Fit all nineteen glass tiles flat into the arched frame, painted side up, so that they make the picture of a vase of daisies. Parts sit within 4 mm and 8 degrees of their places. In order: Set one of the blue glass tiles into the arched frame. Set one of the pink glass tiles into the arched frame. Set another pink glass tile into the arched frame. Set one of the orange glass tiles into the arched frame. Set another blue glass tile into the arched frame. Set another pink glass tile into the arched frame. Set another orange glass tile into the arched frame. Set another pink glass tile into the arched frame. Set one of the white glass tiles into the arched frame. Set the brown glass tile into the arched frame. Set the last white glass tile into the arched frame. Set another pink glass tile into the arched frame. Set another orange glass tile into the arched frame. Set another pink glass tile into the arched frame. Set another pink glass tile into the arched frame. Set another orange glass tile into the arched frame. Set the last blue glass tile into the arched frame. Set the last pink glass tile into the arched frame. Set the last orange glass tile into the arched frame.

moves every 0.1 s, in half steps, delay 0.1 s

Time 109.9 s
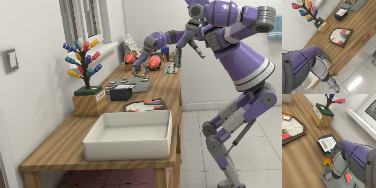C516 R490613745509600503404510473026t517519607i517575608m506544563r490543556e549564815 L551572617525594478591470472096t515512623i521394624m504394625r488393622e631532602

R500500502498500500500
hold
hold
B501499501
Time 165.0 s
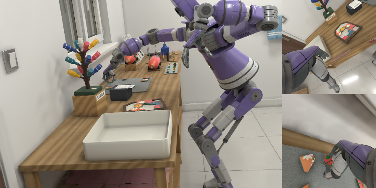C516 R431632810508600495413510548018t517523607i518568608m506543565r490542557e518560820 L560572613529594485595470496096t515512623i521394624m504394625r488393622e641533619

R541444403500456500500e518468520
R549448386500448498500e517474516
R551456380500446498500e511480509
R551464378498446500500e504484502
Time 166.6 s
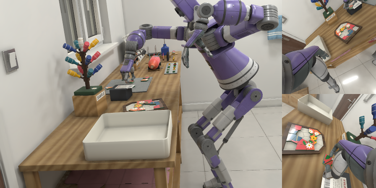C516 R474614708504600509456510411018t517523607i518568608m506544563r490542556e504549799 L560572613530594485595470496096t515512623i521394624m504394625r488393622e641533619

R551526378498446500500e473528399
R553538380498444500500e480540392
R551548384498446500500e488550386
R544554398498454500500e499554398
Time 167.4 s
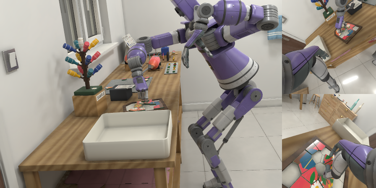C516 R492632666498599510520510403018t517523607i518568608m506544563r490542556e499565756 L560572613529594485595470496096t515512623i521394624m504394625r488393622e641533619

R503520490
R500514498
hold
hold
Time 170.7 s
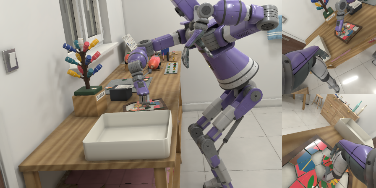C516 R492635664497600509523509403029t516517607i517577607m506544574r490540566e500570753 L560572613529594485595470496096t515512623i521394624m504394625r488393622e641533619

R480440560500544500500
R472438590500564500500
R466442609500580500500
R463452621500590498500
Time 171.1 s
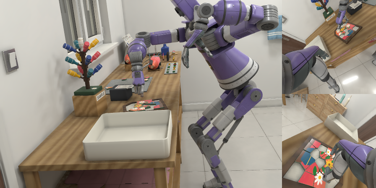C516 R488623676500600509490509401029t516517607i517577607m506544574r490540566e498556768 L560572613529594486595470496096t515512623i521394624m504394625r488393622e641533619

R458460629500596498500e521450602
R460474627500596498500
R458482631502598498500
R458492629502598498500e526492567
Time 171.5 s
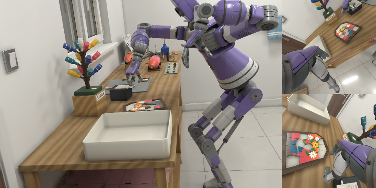C516 R481615700506600507436509423029t516517607i517577607m506544574r490540566e502546791 L560572613529594486595470496096t515512623i521394624m504394625r488393622e641533619

R458498631502598498500e527494559
R458500633502598498500e525498551
R460502631502598498500e522504542
R460508633502600498500e521508538
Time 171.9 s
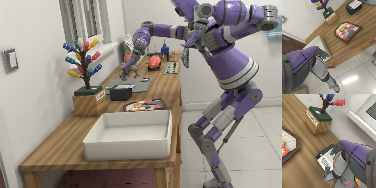C516 R471613731509600499401509494029t516517607i517577607m506544574r490540566e508545805 L560572613529594486595470496096t515512623i521394624m504394625r488393622e641533619

R459516635502600498500e517510530
R459524635502600498500e512514523
R462532629502596498500e508520517
R462546627502594498500e501526506
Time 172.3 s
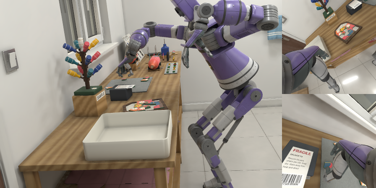C516 R462615760507599493422510562029t516517607i517577607m506544574r490540566e513547813 L560572613529594485595470496096t515512623i521394624m504394625r488393622e641533619

R465556619502588498500
R471560600502574498500
R479562578502560498500
R485550553502540500500
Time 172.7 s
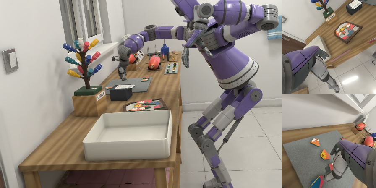C516 R455626785502599490475510596029t516517607i517577607m506544574r490540566e513553814 L560572613529594485595470496096t515512623i521394624m504394625r488393622e641532619

R489536529502522500500
R495526514500512500500
R500518504500504500500
R500510500
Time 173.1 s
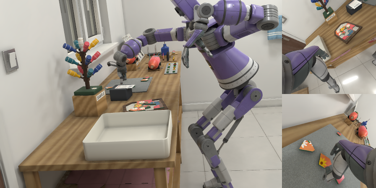C516 R452635793501600490496510599029t516517607i517577607m506544574r490540566e511559812 L560572613529594485595470496096t515512623i521394624m504394625r488393622e641532619

R500504500
hold
hold
R494510499
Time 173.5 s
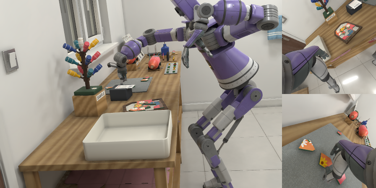C516 R453636793501600490496510599029t516517607i517577607m506544574r490540566e511559812 L560572613529594485595470496096t515512623i521394624m504394625r488393622e641532619

R488520499
R490522497500498500500
R496518500e497500494
hold
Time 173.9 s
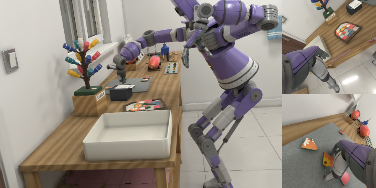C516 R451640793501600490495510599029t516517607i517577607m506544574r490540566e510561810 L560572613529594485595470496096t515512623i521394624m504394625r488393622e641532619

hold
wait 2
Rt500505500i500495501
R500502500
Ri500495500
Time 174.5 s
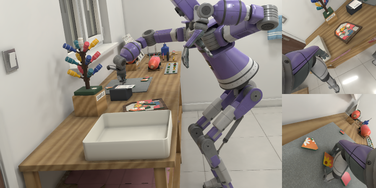C516 R451640793501600490495510599027t516518607i517576608m506544574r490540566e510561810 L560572613529594485595470496096t515512623i521394624m504394625r488393622e641532619

Rt501500500
Rt501501499i501496498r500500499
Rt500505498i501493497m500500497r500500497
Rt500509498i501491497
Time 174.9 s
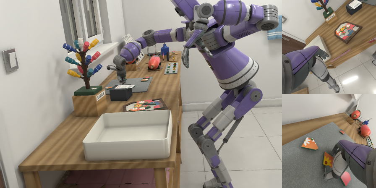C516 R451641793501600490495510599023t516520607i517572608m506544574r490540566e510561810 L560572613529594485595470496096t515512623i521394624m504394625r488393622e641532619

Rm500500497r500500497
Rt501510497i502490497m500500497r500500497
Rm500500497r500500497
R500496500m500500497r500500497
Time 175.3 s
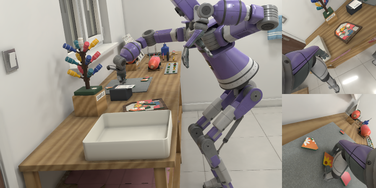C516 R451640793501600490495510599023t516520607i517572608m506544571r490540563e510561810 L560572613529594485595470496096t515512623i521394624m504394625r488393622e641532619

R500484500
R500472498t500510497m500500497r500501497
R503464492
R504456478500496500500
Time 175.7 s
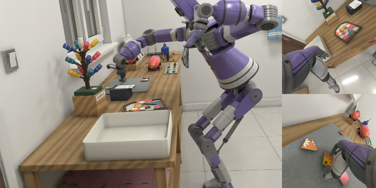C516 R451637793501600490495510599023t517520607i517572608m506544567r490541559e510559810 L560572613529594485595470496096t515512623i521394624m504394625r488393622e641532619

R510444459500490500500m500501497r500501498
R514434433500484500500
R521432406500480500500e486462475
R524442390500476500500e479468462
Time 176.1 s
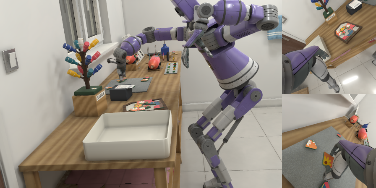C516 R452628786501600490490510599023t517520607i517572608m506545564r490542556e510554810 L560572613529594485595470496096t515512623i521394624m504394625r488393622e641532619

R525452380500474498500e476472452
R528464376500472498500e473480441
R528474374500472500500e471484427
R528486370500472500500e473492423
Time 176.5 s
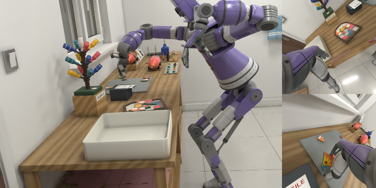C516 R458615759503600491470509595023t517520607i517572608m506545563r490542556e505548800 L560572613529594485595470496096t515512623i521394624m504394625r488393622e641533619

R528494374500472500500e475498417
R528500374498472498500e480502414
R528500374498472498500e485500406
R528502368498470500500e491502403
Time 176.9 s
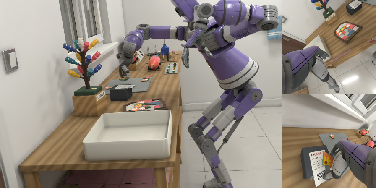C516 R464613731505600492451509587023t517520607i517572608m506545563r490542556e499547782 L560572613529594485595470496096t515512623i521394624m504394625r488393622e641533619

R528508372500472502500e497510401
R528526374500472500500e503516398
R526548388500476500500
R521562402498478500500
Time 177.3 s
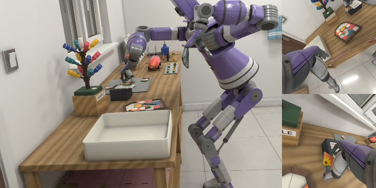C516 R470616703507600494433509574023t517520607i517572608m506545563r490542556e498549759 L560572613530594485595470496096t515512623i521394624m504394625r488393622e641533619

R517572423498482500500e513568441
R511562451498488502500e511574463
R507548469500494502500e512564479
R503532484500496502500e507542487
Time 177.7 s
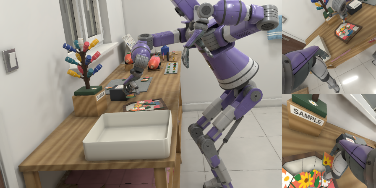C516 R474630686508600494424510564023t517520607i517572608m506545563r490542556e501562745 L560572613529594485595470496096t515512623i521394624m504394625r488393622e641532619

R501522494e504530498
R500514500498500500500e502520504
R500508502
hold
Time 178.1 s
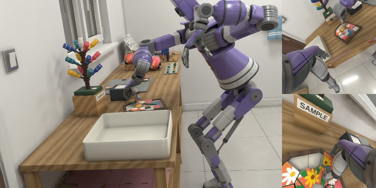C516 R475635684508600494423510563023t517520607i517572608m506545563r490542556e503569743 L560572613529594485595470496096t515512623i521394624m504394625r488393622e641533619

hold
hold
R500504500500502500500
R498508500e504516498
R500510500500502500500e504522500
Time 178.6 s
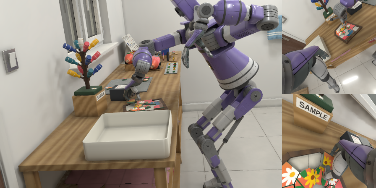C516 R475636684508600494423510564023t517520607i517572608m506545563r490542556e503570744 L560572613529594485595470496096t515512623i521394624m504394625r488393622e641533619

R500508500e504518500
R500506500
R500506500
R502508500
